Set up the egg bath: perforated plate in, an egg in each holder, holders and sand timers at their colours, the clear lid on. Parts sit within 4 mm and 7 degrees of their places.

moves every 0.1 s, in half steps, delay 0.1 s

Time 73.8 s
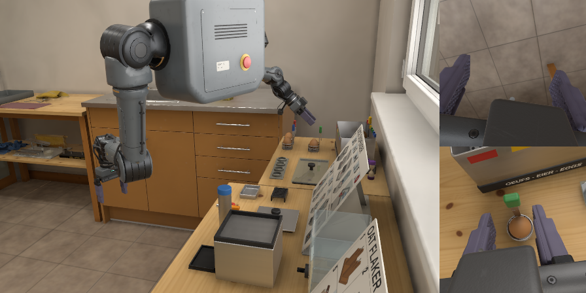C519 R607622682567571478469500405045e503548656 L389663584500600500568500573094e432600505

R533536490
R533538490
R525532490
R518522494
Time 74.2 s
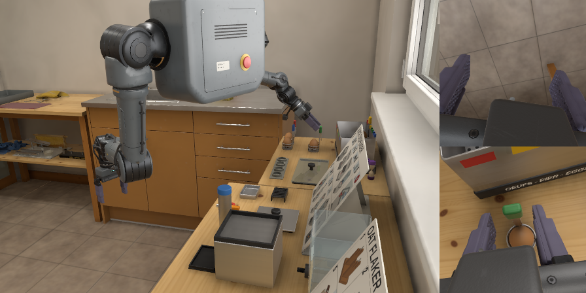C519 R614630680567571478469500405045e510553656 L389663584500600500568500573094e432600505

R506512498500500500500
R502502499
hold
R500500500500500500468
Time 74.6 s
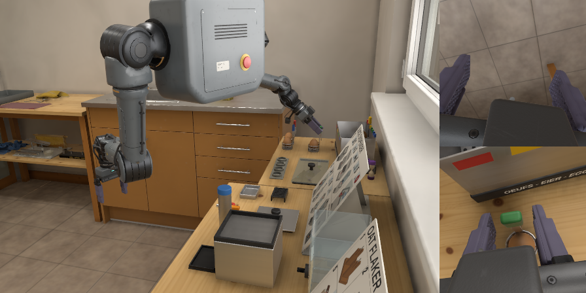C519 R615632679567571478469500405045e511554655 L389663584500600500568500573094e432600505

hold
hold
hold
hold
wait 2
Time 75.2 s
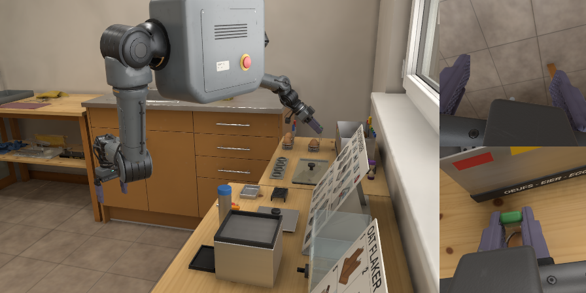C519 R615632679567571478469500405021e511554655 L389663584500600500568500573094e432600505

hold
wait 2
R500472500
R500442500e480472510
R503416500500498500500e474462512
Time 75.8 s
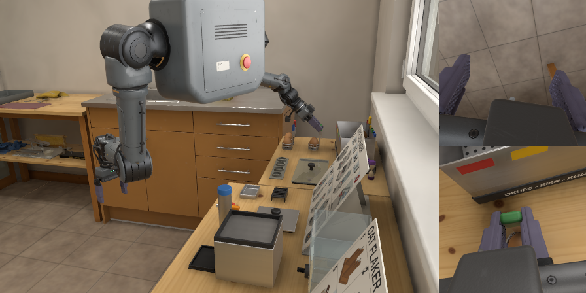C519 R615626679567571478469500405021e509551656 L389663584500600500568500573094e432600505

R506398495e475462510
R515396481500498500500e482464509
R530406464500496500500e495472509
R547424446e508486507
